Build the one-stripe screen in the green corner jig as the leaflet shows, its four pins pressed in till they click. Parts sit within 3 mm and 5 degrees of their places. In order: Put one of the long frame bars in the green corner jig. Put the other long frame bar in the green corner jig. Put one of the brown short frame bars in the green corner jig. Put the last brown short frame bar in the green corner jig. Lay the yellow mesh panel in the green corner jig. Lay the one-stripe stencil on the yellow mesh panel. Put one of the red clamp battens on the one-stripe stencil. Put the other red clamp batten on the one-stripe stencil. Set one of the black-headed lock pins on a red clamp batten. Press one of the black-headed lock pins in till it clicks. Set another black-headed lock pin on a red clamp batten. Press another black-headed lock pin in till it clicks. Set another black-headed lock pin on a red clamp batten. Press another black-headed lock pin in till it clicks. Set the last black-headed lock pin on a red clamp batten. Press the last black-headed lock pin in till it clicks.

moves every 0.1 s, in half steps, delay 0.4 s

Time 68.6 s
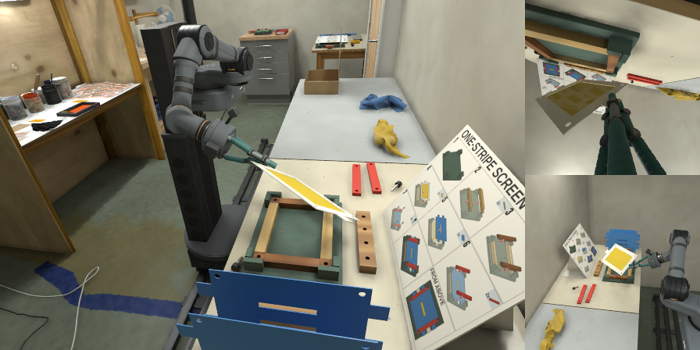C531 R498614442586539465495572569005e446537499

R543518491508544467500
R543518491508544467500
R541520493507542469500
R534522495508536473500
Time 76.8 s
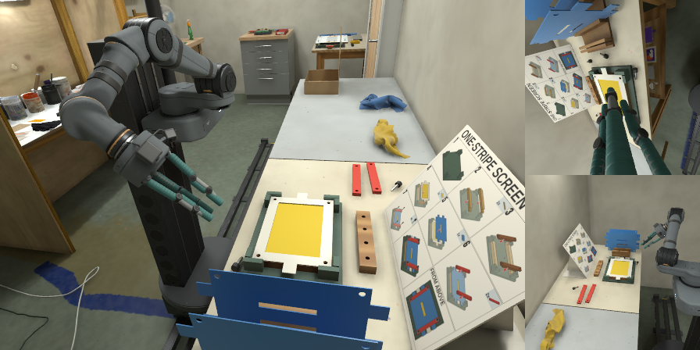C531 R460602375571570489431565467030e430525432

B500446501
B500452500
B500458500
B500464500
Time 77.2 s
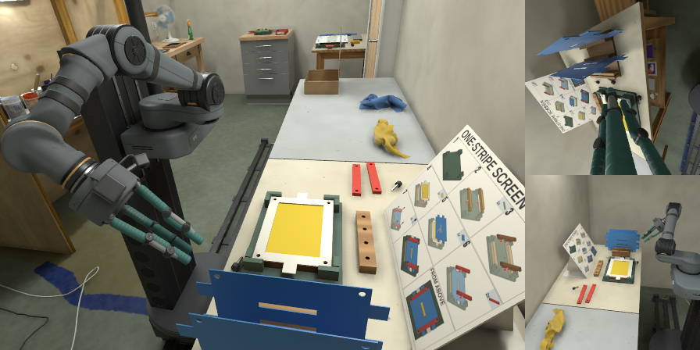C531 R455602348571570490431565467030e424525405

B500472500
B500480500
B500488501
hold
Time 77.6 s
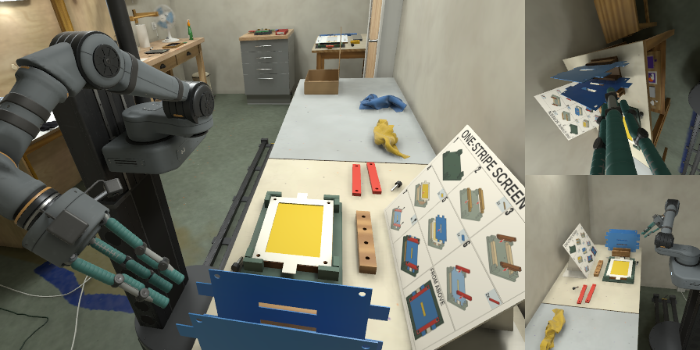C531 R451602329571570490431565467030e420525386

hold
R502500500 B500500500
R507506495
R514516491
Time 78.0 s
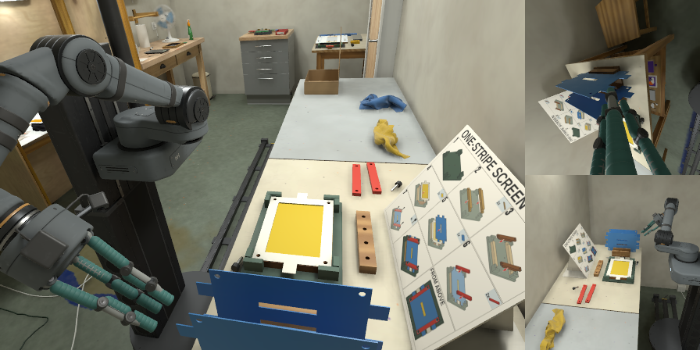C531 R450602323571570490431565467030e418525380

R523526489
R529530490
R530530493
R530528495
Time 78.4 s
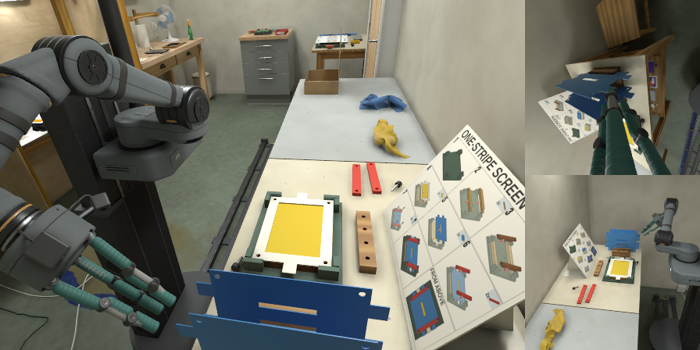C531 R451604323571570490431565467030e419526379

R521520497
R513512497498502500470
R506506499
R502504500
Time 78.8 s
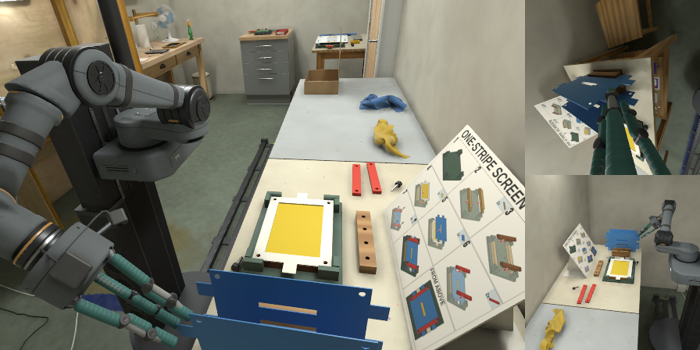C531 R457610321571570490431565467030e422530377

hold
hold
R500500500
hold
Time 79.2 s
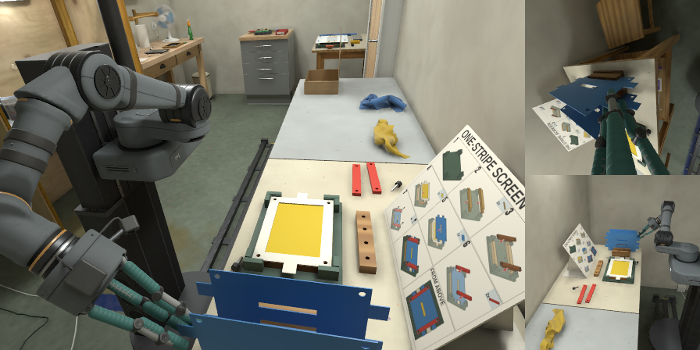C531 R459612321571570489431565467015e423531377

hold
hold
hold
hold
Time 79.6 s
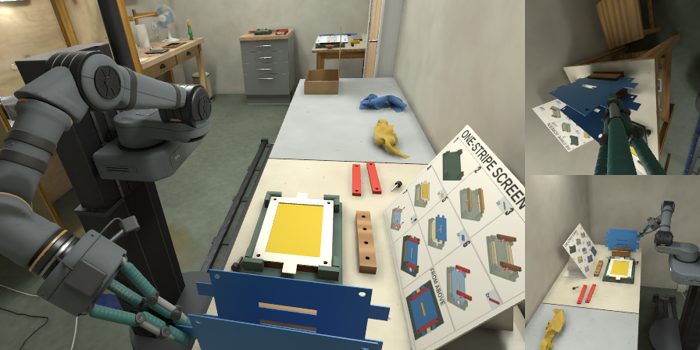C531 R459612321571570488431565467006e423531377

R500484500
R500462500
R500432502
R500408502
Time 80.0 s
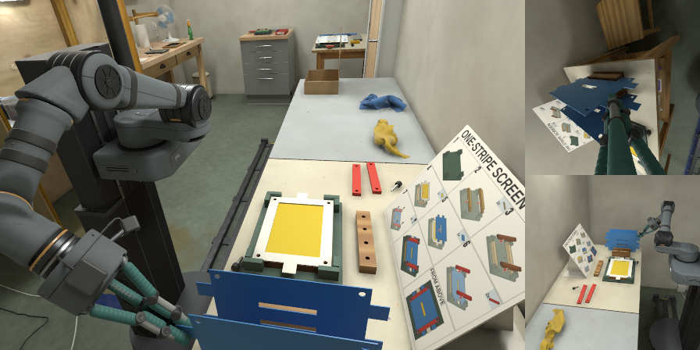C531 R459612320571570488431565468005e423531378

R500392502
R498390502502498498500
R498390500
R498390498502500498500
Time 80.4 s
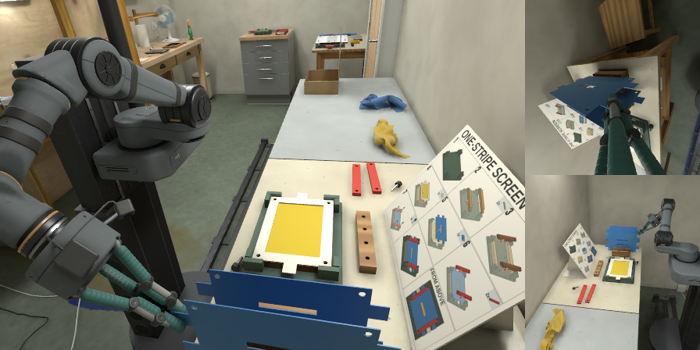C531 R459598321570570488431564467005e424524381

R500400498
R500414500
R500438500
R498462498
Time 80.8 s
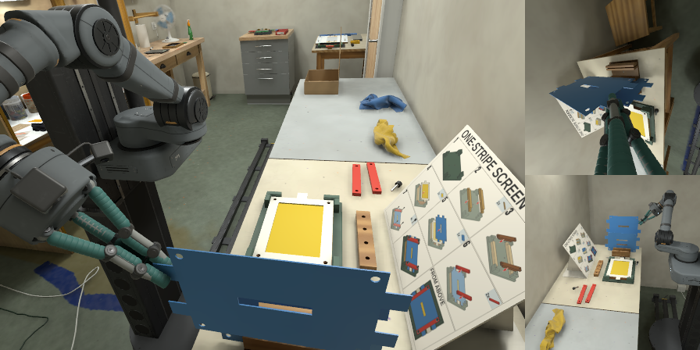C531 R459574321570571490430564468005e425514384

R500484498
hold
hold
hold
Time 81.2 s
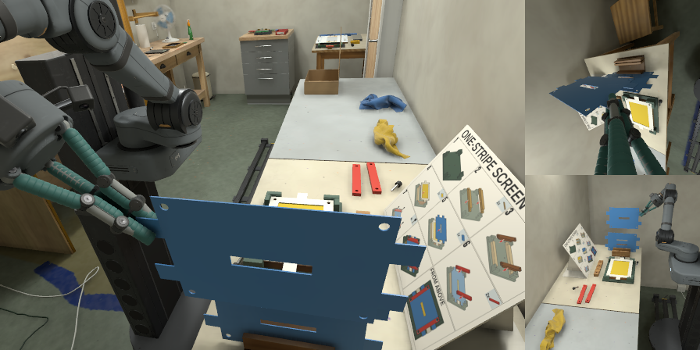C531 R459560321570571490431564468005e425510384

hold
B500504500
B500511500
B500520500
B500529500
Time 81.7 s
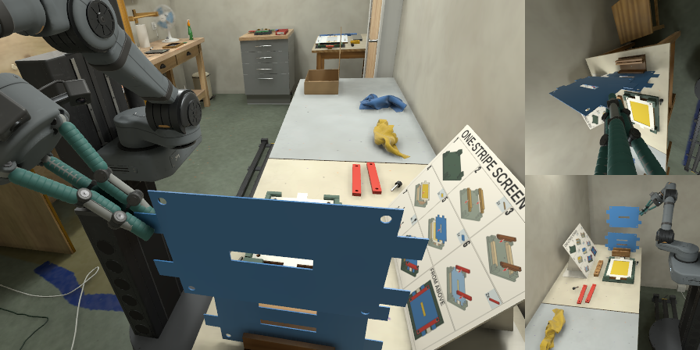C531 R459560321570570490431565468005e425510384

B500536500
B500543499
B500549499
R500498502 B500555500
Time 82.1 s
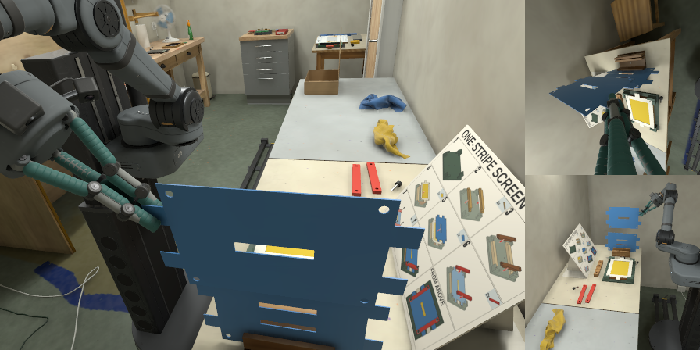C531 R461560328570570490431565468005e426510392

B500559500
B500563499
B499566499
B499569500
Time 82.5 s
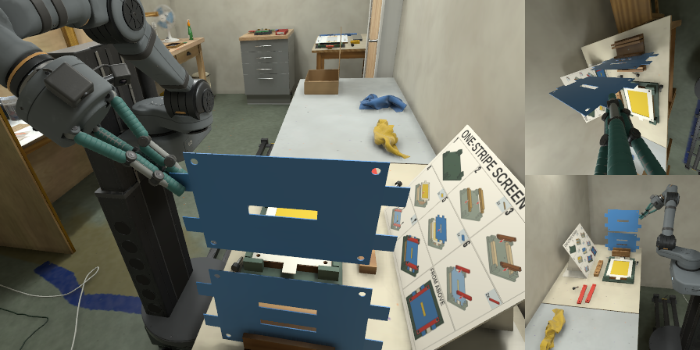C531 R466560352570570490431565468005e431510412

B500571500
B500571499
B499570499
B499568499
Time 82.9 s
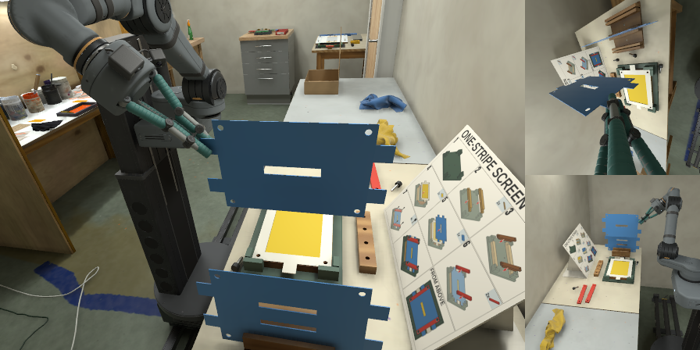C531 R470560377570570490431565468005e437510440

B500565500
B500561500
R502502498500500500500 B499558499
B499552499
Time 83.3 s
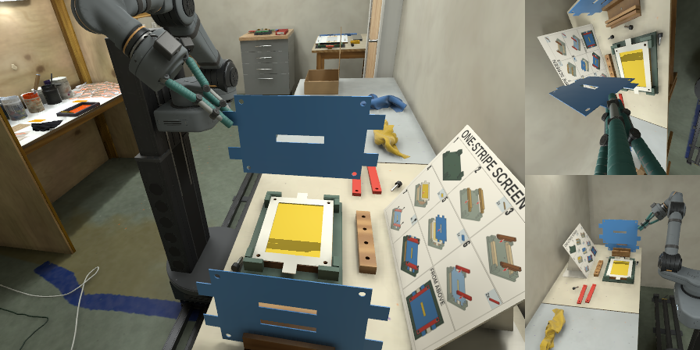C531 R477560407570570490431565468005e443510470

B500546500
B500539500
B500532500
B500525500
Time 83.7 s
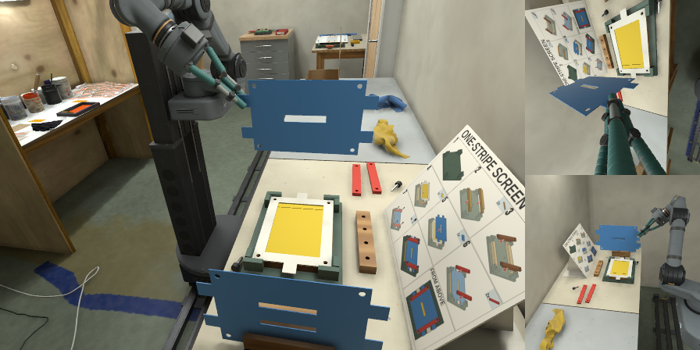C531 R482560432570570489430564468005e448510496

B499517500
B500508500
hold
hold
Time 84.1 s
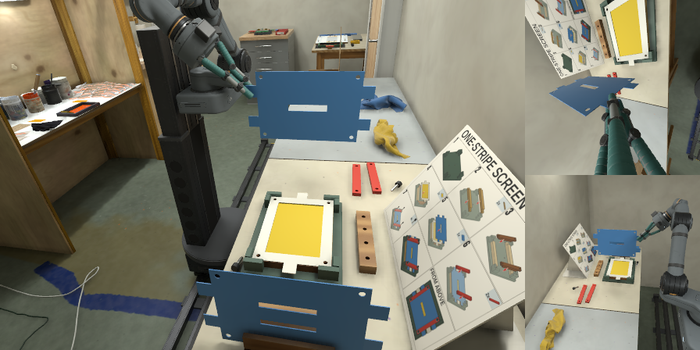C531 R486560446570570489430564468005e452510510

hold
hold
hold
hold
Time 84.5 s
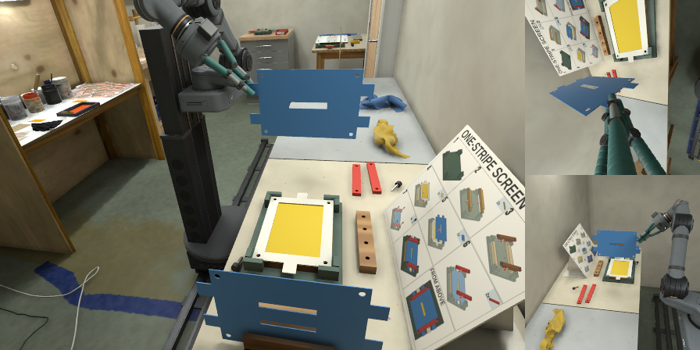C531 R486560448570571490430564468005e452510512

hold
hold
R500506502505506495500
R502514500512512491500
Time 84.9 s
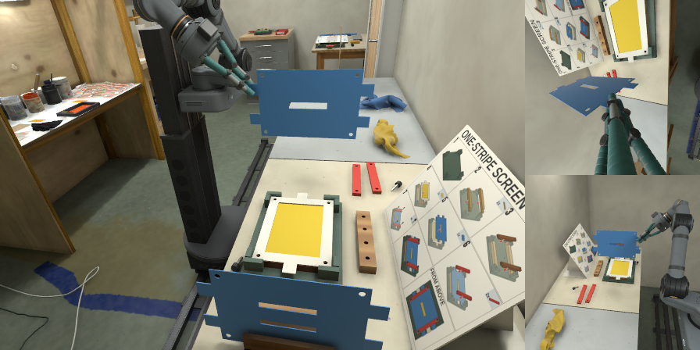C531 R486560448570570489430564468005e452510512

R504524501524520485500
R506534499531530480500
R506540499536536477500
R508542502538536476500
R506540499538536476500
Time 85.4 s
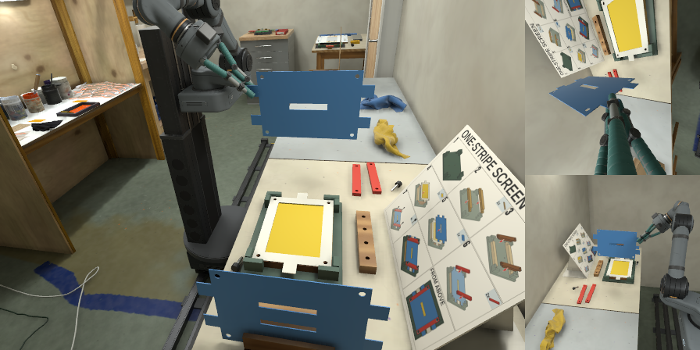C531 R486562448573568490432570477005e451511511

R507542497538536476500
R507542497538536476500
R508540500538536476500
R508542500536536475500
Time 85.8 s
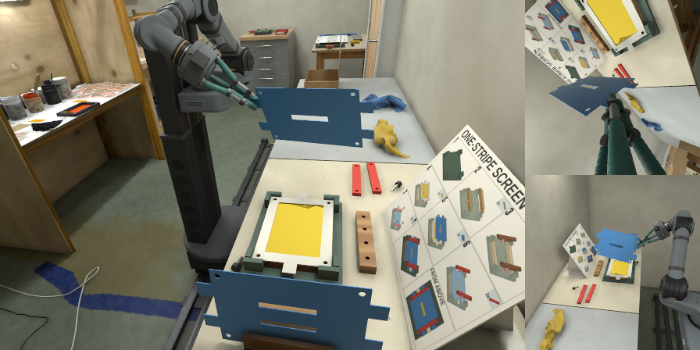C531 R488571448581558487444582516005e449515511

R513546499534536475500
R520552494527538473500
R527558492521540470500
R533566491514542466500
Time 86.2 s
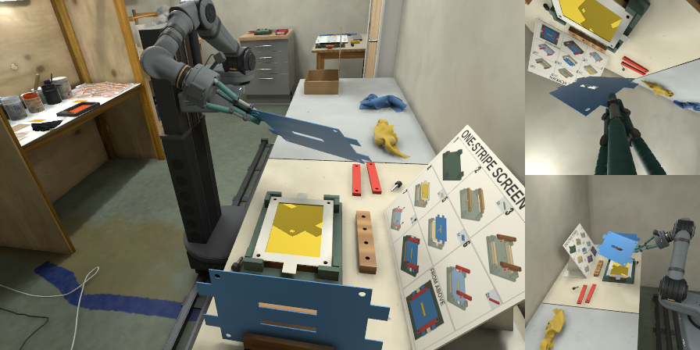C531 R490581447586545477473578556005e447519511

R537572490509546467500
R540574488509546467500
R539574490508546467500
R538576488508546467500
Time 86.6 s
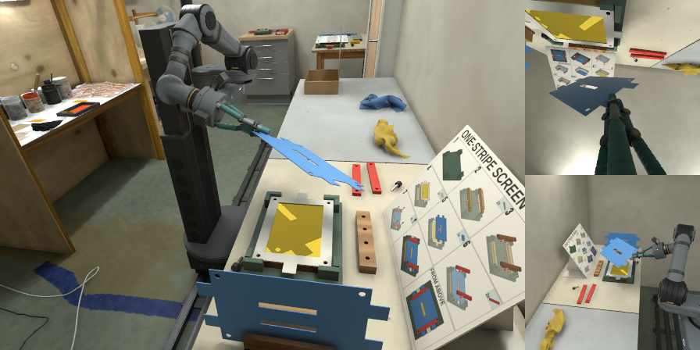C531 R494592446586533461506570571005e447527512

R533574489507546469500
R529568490506538473500
R524560495505530479500
R515538497503518488500
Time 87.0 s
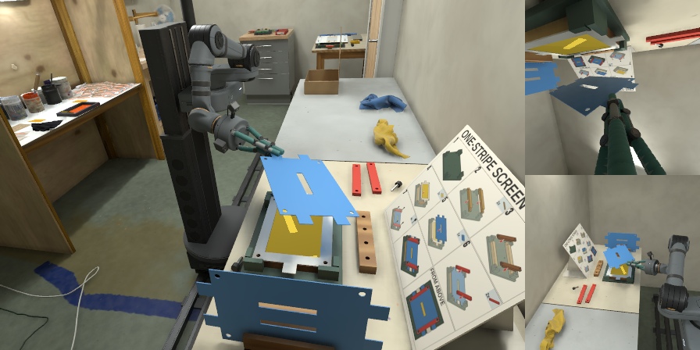C531 R502609444573515434548558566005e455544511

R506518499
R500506498
R498500498500500500500
hold
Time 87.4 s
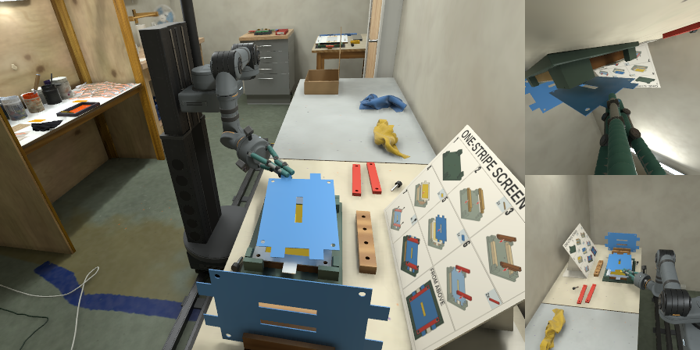C531 R507624443555507417573544553005e468560510

hold
R502498500498500500500
hold
R500502500
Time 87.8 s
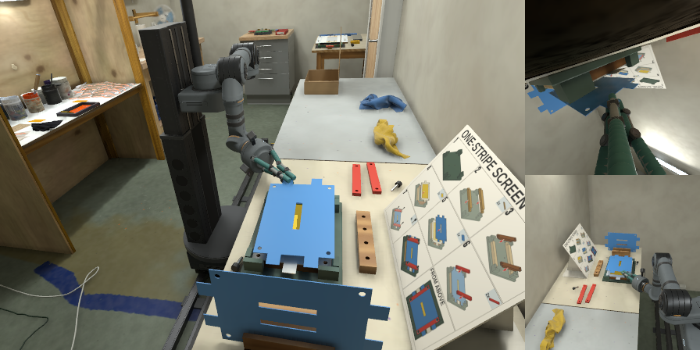C531 R508625442554508416574543552005e468561510

R500506500500500502500
R500510500500502502500
R502516502500502502500
R502520502500502502500
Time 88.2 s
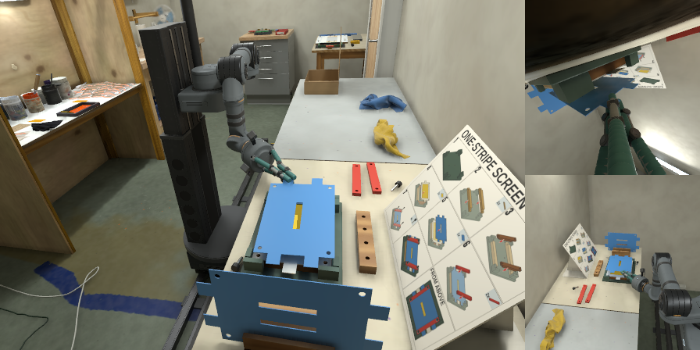C531 R508625442554507416574543551005e468561510

R500520502
R498516500
R498512500
R500508500
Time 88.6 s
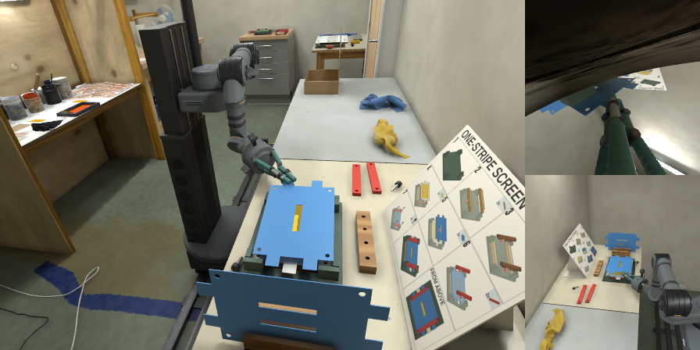C531 R508628443553508416574544551005e469564510

R502504500
hold
hold
hold
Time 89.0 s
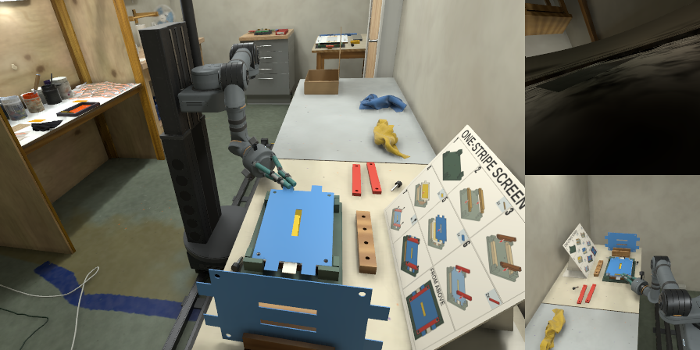C531 R508631443553508415574544550005e469566510

R500500500500500500540
R500500500500500500540
R500500500500500500540
R500500500500500500540
R500500500500500500540
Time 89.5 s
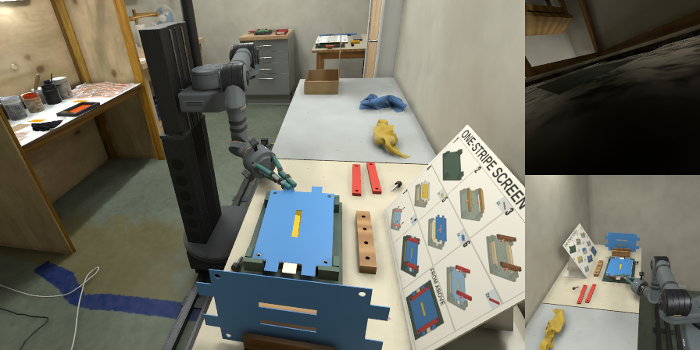C531 R508631443552508415574545550005e469566510

R500500500500500500534
hold
hold
hold
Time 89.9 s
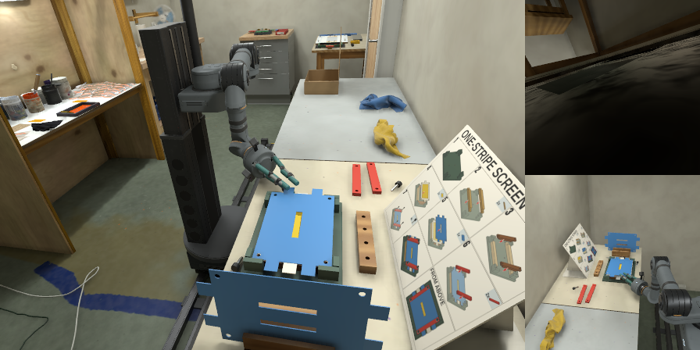C531 R508631443552508415574545550031e469566510

hold
R497500505
R491500512
R484500527
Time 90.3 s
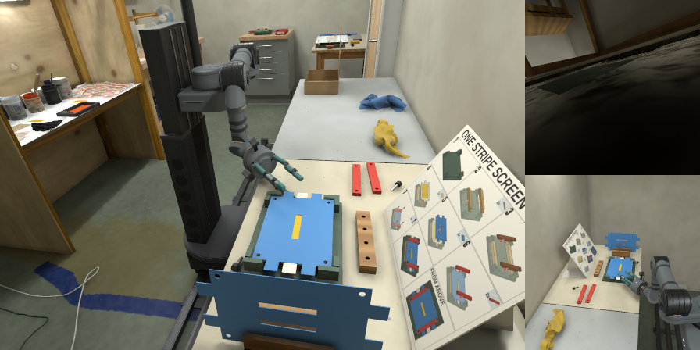C531 R508631443552508415574545550061e469566510

R474500543
R471488547
R475468539
R486446526498498500500
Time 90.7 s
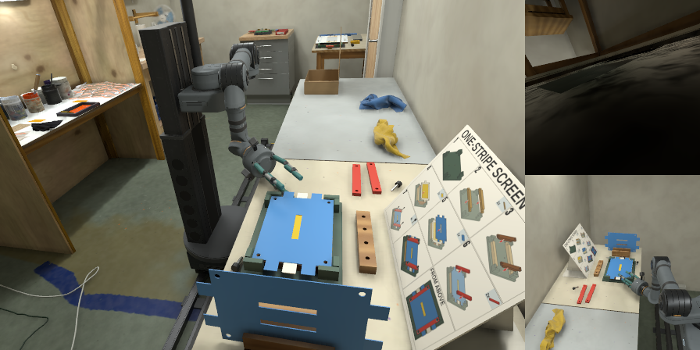C531 R507631445552509415574545550061e467566511

R497424512498496502500
R513422505502492502488
R531438509507484504500e505420513
R550462513514476509500
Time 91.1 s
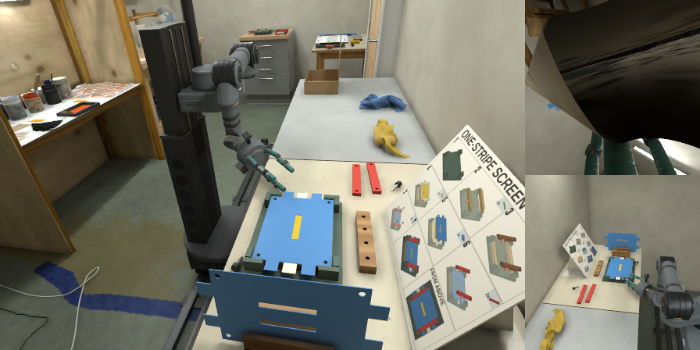C531 R501627454552509415574545550061e462560516

R567486521521468515500
R578504526526464522500
R582510529526464530500
R581512531525468536500
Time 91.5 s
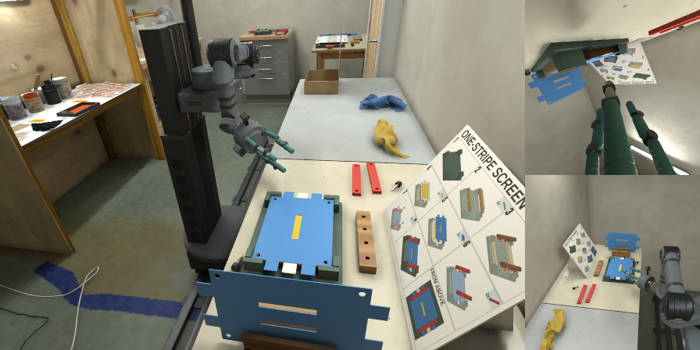C531 R505612456559513420568545558051e463541518

R581512533521472542500
R579512530516476547500
R576512527512482548500
R574512525505490548500
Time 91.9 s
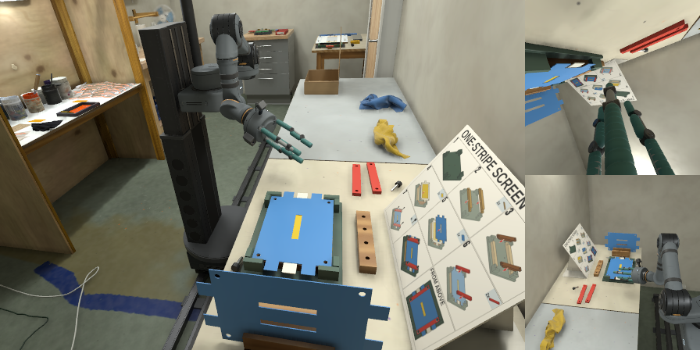C531 R522613462572539442542542580049e472525518

R574512525498494547500
R576510526492498545500
R576508526486502542500
R578506526479504538500
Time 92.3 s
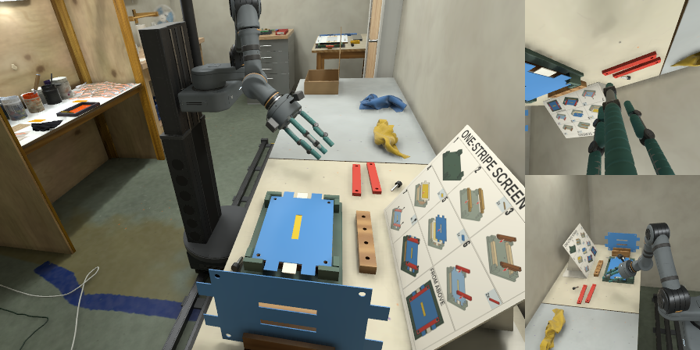C531 R541616469558571460511542590049e489513527

R576508527474506533500e578566591
R574506527467508527500
R572506518462508522500
R564514515461508518500
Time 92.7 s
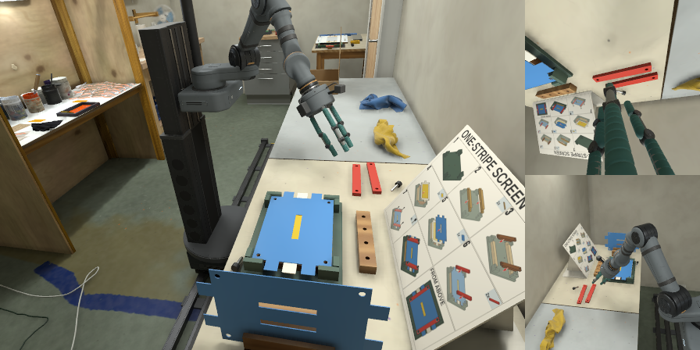C531 R555617473537581455498549587049e507515542

R554528506467506511500
R539542499476504507500
R519554490487504505500
R507556487493502503500
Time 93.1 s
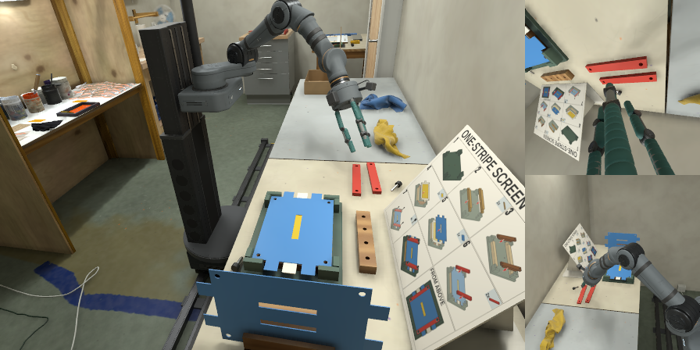C531 R571618478519574435491567574049e521533558

R501544488
R499526494
R498510498
R498504500
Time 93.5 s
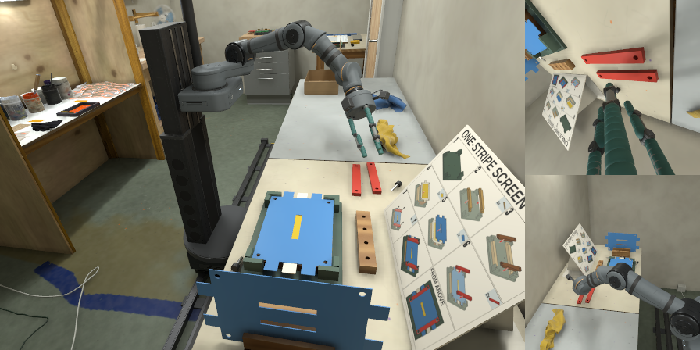C531 R578627477513564424490577563049e528549560

hold
hold
R497510493502500500500
R495522487502500502500
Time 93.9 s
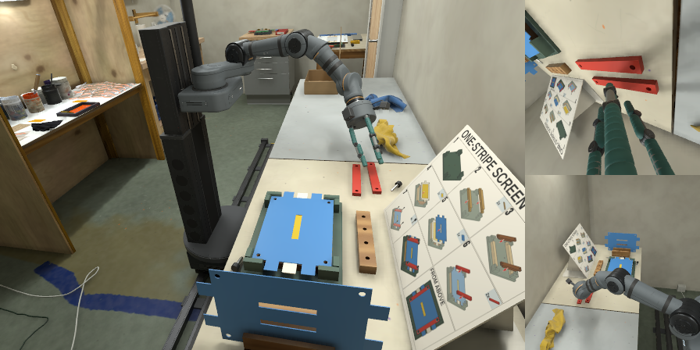C531 R579632476513564424489577563049e529552560

R495532478502500502500
R499536477
R501528480502500500500
R503518488502500500472
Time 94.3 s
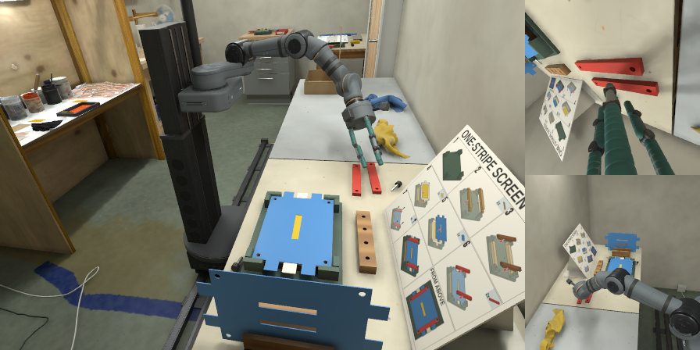C531 R578635474512564424489577563049e529553558

R501508494
R499506496
hold
hold
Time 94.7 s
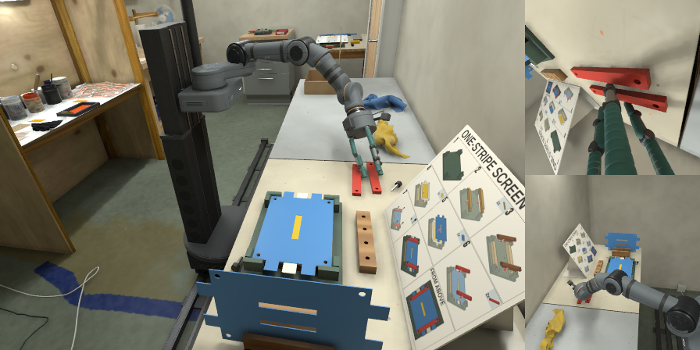C531 R578640471512565425488576564049e530557554

hold
hold
hold
hold
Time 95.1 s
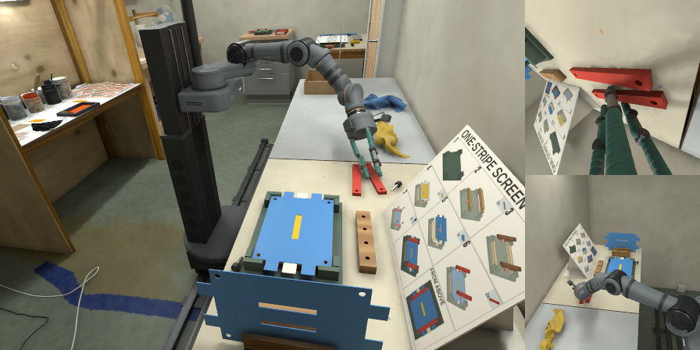C531 R578640470512565425488576564032e530558553

hold
hold
hold
hold
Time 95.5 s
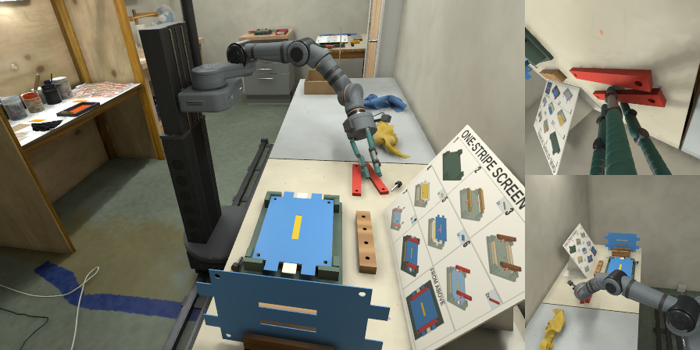C531 R578640470512565425488576564031e530558553

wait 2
R500490500
R500474500
R500448500
R500430498
R497422497500498500500
R488428491502492502500
R471446481506482508500
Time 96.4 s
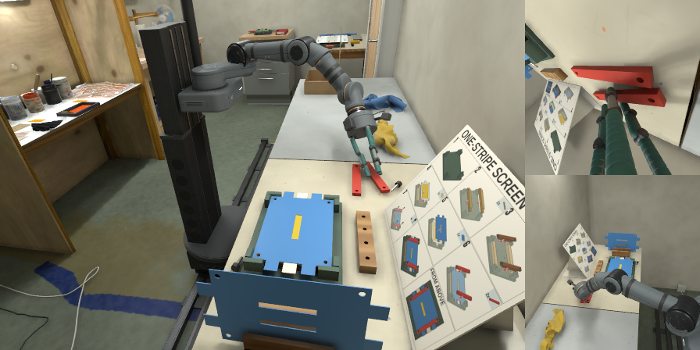C531 R578637470512565425488576564030e529553554

R455468471511472513500
R438486459515462516500
R430498457517454514500
R426504456517452508500
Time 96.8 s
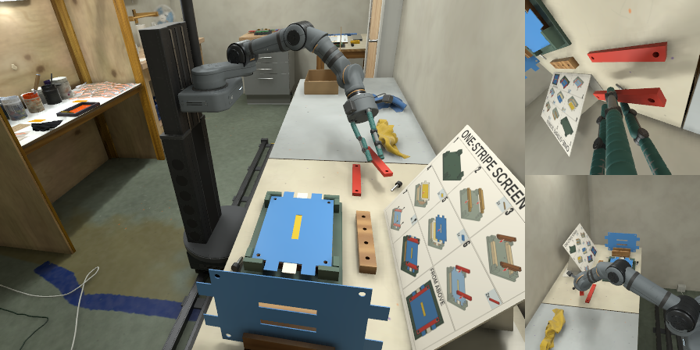C531 R576621469515566426484575564030e525538553

R428506457516454504500
R426506456515456499500
R426506456513454497500e414464382
R420504457510454492500e406482382
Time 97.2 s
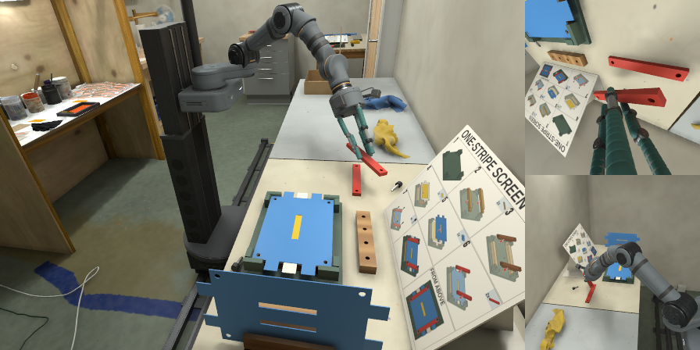C531 R563618461528575440458566563030e511524538

R420504457509454490500
R419504459505454487500
R419504459502452484500
R420504457498452481500
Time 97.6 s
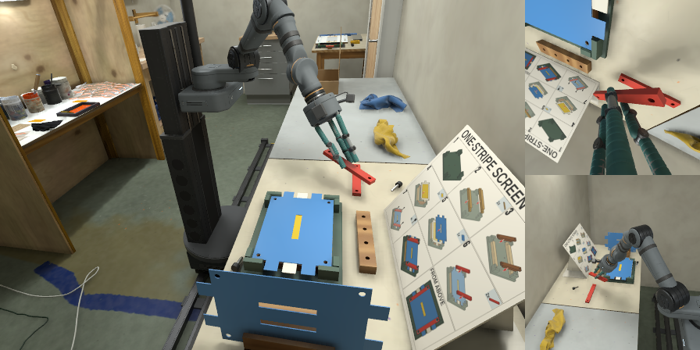C531 R548618451545579459439561551030e494516515

R420504455494452482500
R425508458489456483500
R434514465489460485500
R456526478494472488500
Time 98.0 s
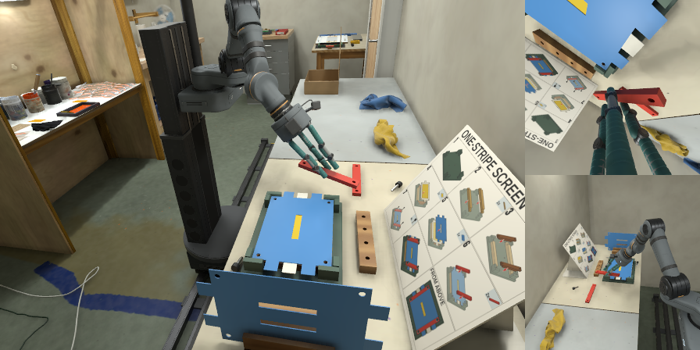C531 R531619442563574479431567529030e473522494

R476538488497486493500
R493538496498496498500
R500528500
R500514500
